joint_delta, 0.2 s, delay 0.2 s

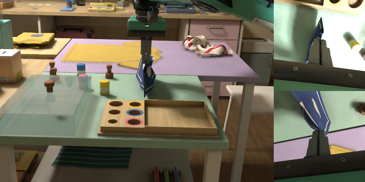R joints 100 78 -93 111 -86 96 -49, 497 -455 113, 0 -1 -100, 99 -14 0, 2. L joints 109 -15 -102 67 113 -82 -18, 519 -237 137, 0 0 -100, 99 -13 0, 2. Torso joints 468. Base. Camera 640 801 424, -9 -93 -35, -100 8 2

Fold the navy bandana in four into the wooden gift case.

R518409525450531534527501 L512572493535498490474501 B500500500
